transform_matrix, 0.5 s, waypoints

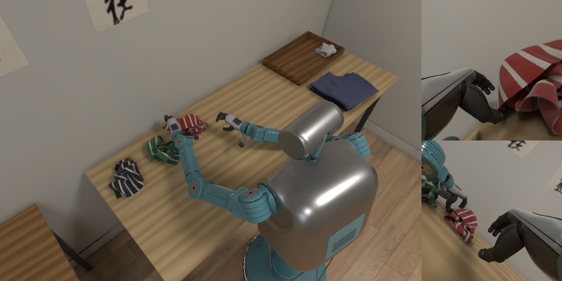R 662 22 70, 66 24 -71, 67 25 70, 44, tips 15 17 125, 21 76 125, 4 77 125. L 823 247 37, 66 -2 -75, -75 2 -66, 54, tips 15 -13 125, 21 -81 125, 4 -81 125. Base. Camera -212 591 1223, 54 -31 -78, -52 -86 -2
right matrix: -0.344 0.667 0.660 0.662 0.939 0.246 0.241 0.022 -0.001 0.703 -0.711 0.070; gripper: 0.044; thumb: 0.015 0.017 0.125; index: 0.021 0.076 0.125; middle: 0.004 0.077 0.125
left matrix: -0.025 -0.750 0.661 0.823 -1.000 0.019 -0.016 0.247 0.000 -0.662 -0.750 0.037; gripper: 0.054; thumb: 0.015 -0.013 0.125; index: 0.021 -0.081 0.125; middle: 0.004 -0.081 0.125
base: 0.000 0.000 0.000

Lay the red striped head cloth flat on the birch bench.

left matrix: -0.025 -0.749 0.663 0.831 -1.000 0.020 -0.016 0.256 -0.001 -0.663 -0.749 0.037; gripper: 0.057; thumb: 0.014 -0.010 0.124; index: 0.021 -0.082 0.125
